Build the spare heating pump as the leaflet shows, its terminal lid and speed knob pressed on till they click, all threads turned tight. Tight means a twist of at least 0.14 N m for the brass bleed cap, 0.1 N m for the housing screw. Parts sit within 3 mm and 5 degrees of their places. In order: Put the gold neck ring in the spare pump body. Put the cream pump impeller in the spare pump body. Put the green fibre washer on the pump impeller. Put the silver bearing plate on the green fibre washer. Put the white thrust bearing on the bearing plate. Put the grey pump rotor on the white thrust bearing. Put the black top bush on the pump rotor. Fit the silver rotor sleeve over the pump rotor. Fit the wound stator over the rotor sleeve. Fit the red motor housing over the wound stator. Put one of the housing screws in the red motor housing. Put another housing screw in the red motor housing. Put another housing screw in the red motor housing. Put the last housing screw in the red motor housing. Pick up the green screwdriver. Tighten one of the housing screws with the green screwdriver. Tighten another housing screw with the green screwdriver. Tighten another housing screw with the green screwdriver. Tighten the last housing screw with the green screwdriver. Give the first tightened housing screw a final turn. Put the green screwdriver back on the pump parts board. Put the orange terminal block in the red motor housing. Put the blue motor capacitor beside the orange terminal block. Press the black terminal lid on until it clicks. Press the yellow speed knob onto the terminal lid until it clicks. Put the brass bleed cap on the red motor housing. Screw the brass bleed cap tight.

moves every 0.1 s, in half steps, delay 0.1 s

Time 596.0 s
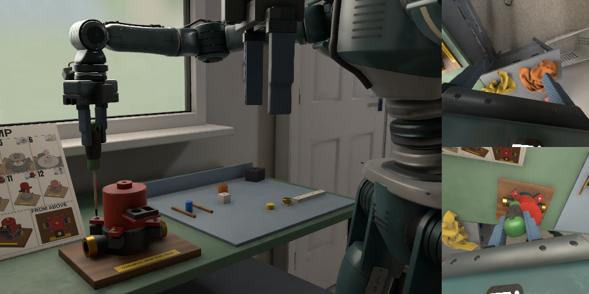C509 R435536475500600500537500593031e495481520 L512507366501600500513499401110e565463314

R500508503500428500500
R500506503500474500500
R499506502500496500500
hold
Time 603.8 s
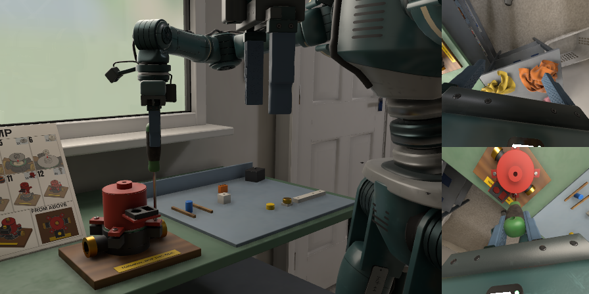C509 R467536472501600500500500600031e503485539 L512507366500600500513499401110e565463314

R496504495500622503500
R495502497499624502500
R494502498499624502500
R494502498500622500500e499508494
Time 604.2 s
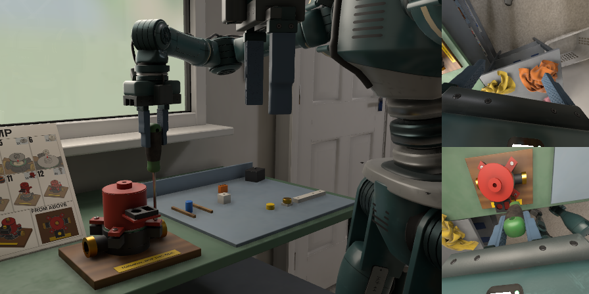C509 R467536471501600500578499563031e503488537 L512507366500600500513499401110e565463314

R493502500500622500500
R494502501502622501500
R493502503500622503500
R495502504499622502500
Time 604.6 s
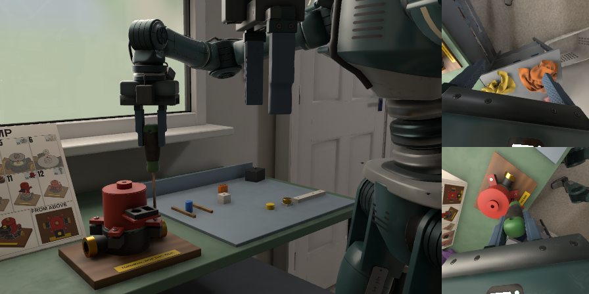C509 R465536471501600501598499479031e502490535 L512507366500600500513499401110e565463314

R494502505499624502500
R497502505500622500500e504512498
R497502505500622500500
R499502504502622501500
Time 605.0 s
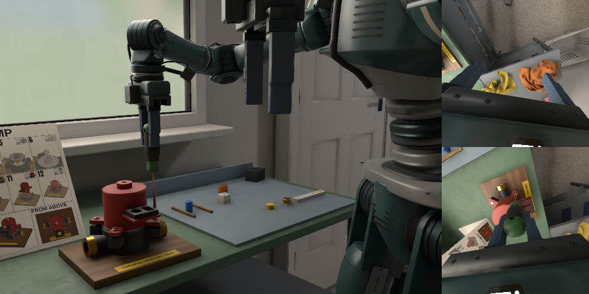C509 R465536472501600500545499411031e503494535 L512507366500600500513499401110e565463314

R501502506502622501500
R501502506499622502500e504502508
R504502505499622502500e502494511
R504502505500622500500
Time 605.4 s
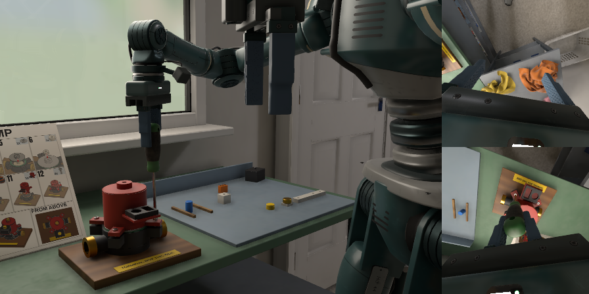C509 R465536473501600500458500409031e504496535 L512507366501600500513499401110e565463314

R503502502500622500500e502500504
R504502501500622500500e501494506
R506496499502622501500
R506490499499606502500
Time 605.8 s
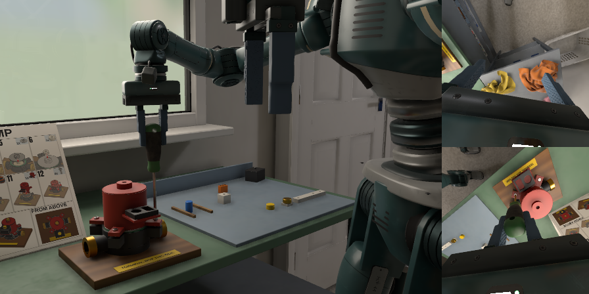C509 R466536474501600500403501475031e505495536 L512507366500600500513499401110e565463314

R500488500499524502500
R496494502500432500500
R494498501500388500500
R496500499500380500500e494478505
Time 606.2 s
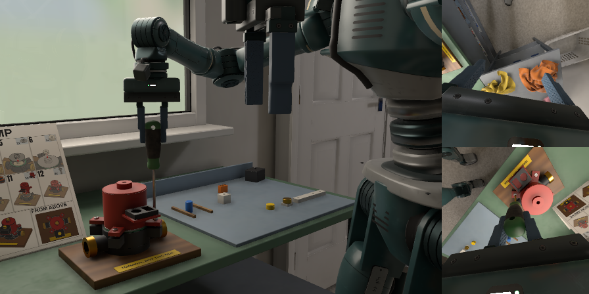C509 R466535474501600500404500473031e505496536 L512507366500600500513499401110e565463314

R494500498500378500500
R495500497500378500500
R496500495500376500500
R499498494502376501500
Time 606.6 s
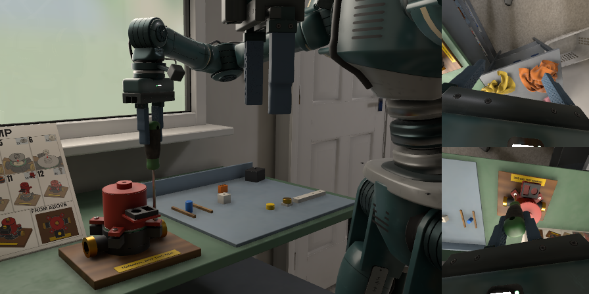C509 R465535473501600500460500408031e504492537 L512507366501600499513499401110e565463314

R499498494502376501500e492480497
R501500496500378500500
R501500496500378500500
R503500495501378498500
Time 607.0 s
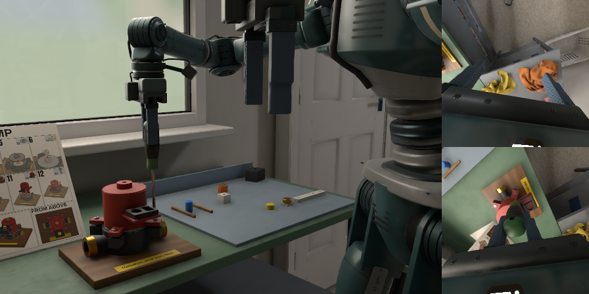C509 R465535472501600500547500412031e503489536 L512507366500600500513499401110e565463314

R503498495501376498500
R503500495500378500500
R505500496500378500500e498484503
R506500499500376500500
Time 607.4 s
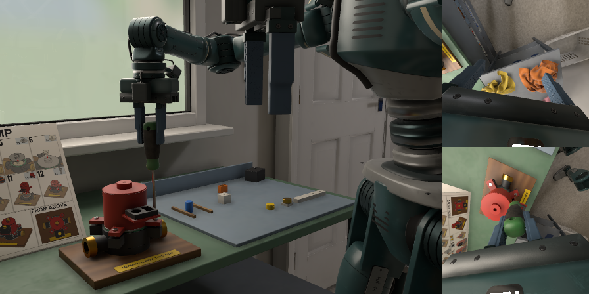C509 R465535471501600500598499482031e502487536 L512507366501600500513499401110e565463314

R504498501500376500500
R506500502500378500500
R505498503500378500500
R505500503500378500500
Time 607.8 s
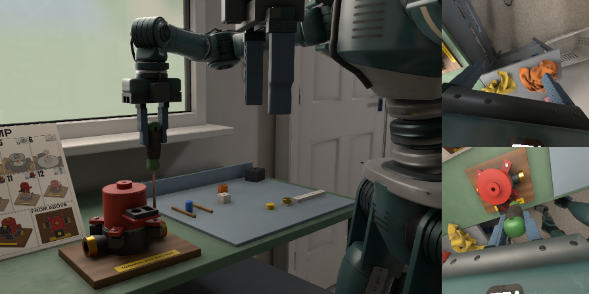C509 R467535471500600500575499566031e502485537 L512507366501600500513499401110e565463314

R504500505500376500500e501486508
R502500504500376500500
R501506506500378500500
R501512506500394500500
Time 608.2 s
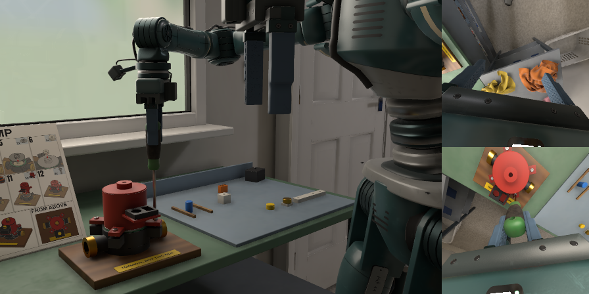C509 R467535472500600500495500600031e502482539 L512507366500600500513499401110e565463314

R499508502500476500500
R500504497500566500500
R499504494500614500500e497506493
R497502493500622500500
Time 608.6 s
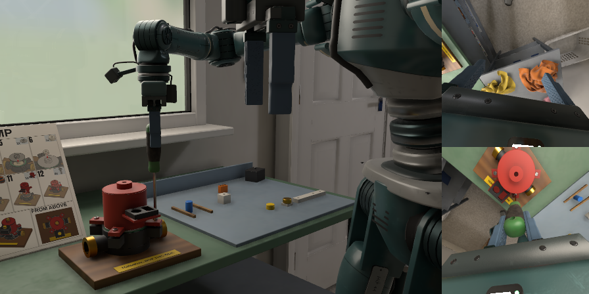C509 R467536472501600500497500600031e502483539 L512507366500600500513499401110e565463314

R496502495500624500500
R495502497500624500500
R495502497499624502500
R494502498502624501500e499506494
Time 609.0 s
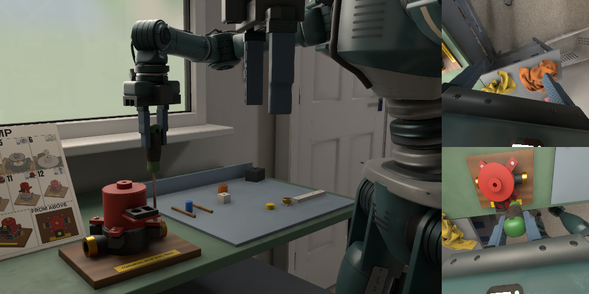C509 R467536471501600500576499565031e502485537 L512507366500600500513499401110e565463314

R493502500500624500500
R494502501499624502500
R494502501500624503500
R493502503502622501500
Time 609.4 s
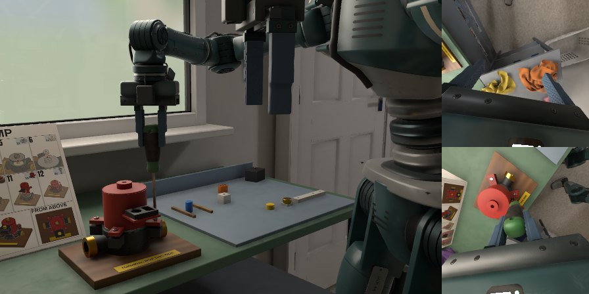C509 R466536471501600500598499480031e502487536 L512507366500600500513499401110e565463314

R495502504500622500500e501508498
R497502505499622502500
R498502506499624502500
R498502506500624500500
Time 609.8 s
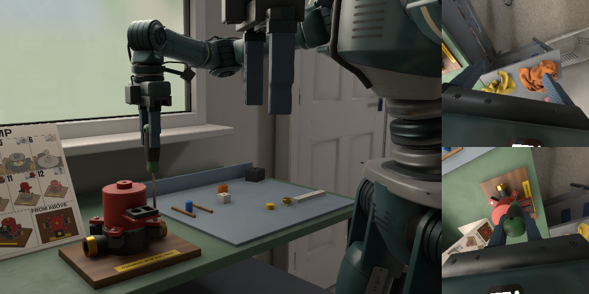C509 R465536472501600500546500411031e503489536 L512507366501600500513499401110e565463314

R499502504500624500500
R501502506502622501500e505510503
R504502505500622503500
R504502505499624502500
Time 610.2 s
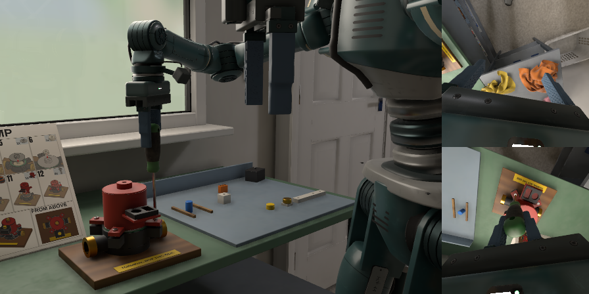C509 R465536473501600500459501409031e504493536 L512507366500600500513499401110e565463314

R503502502500624500500
R504502501500624500500
R504502501499622502500e507516500
R506502499499614502500
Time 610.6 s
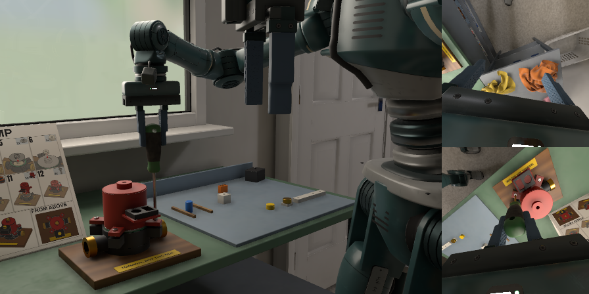C509 R466536474501600500403501476031e505496536 L512507366500600500513499401110e565463314

R503502500500574500500
hold
hold
hold
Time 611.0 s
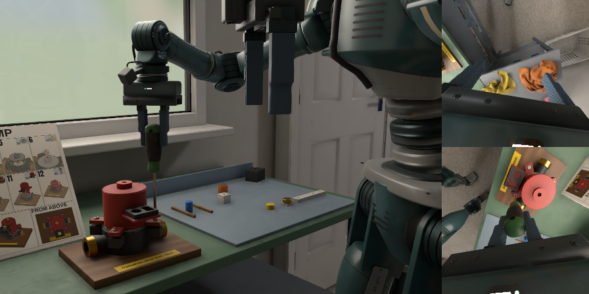C509 R466536474501600500402501519031e506499535 L512507366500600500513499401110e565463314

R497492500500450503500
R494484501500400500500
R494488501500380500500
R494500501500378500500e494476505
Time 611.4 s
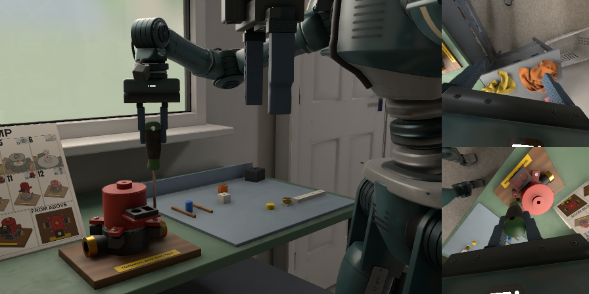C509 R466534474501600500404501473031e505497536 L512507366501600500513499401110e565463314

R496504499500378500500
R495500497500378500500
R496500495500376500500
R497498493500376500500
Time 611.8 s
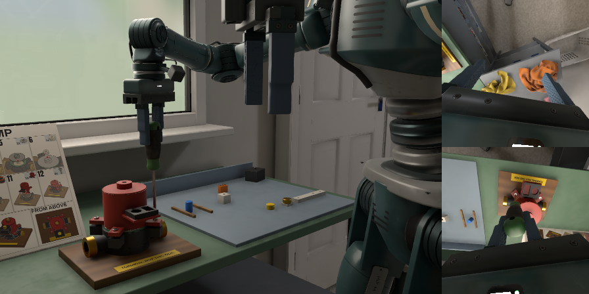C509 R465535473501600500460500408031e504493536 L512507366500600500513499401110e565463314

R499500494500376500500
R499498494500376500500e493480500
R501500496500376500500
R502498494500378500500
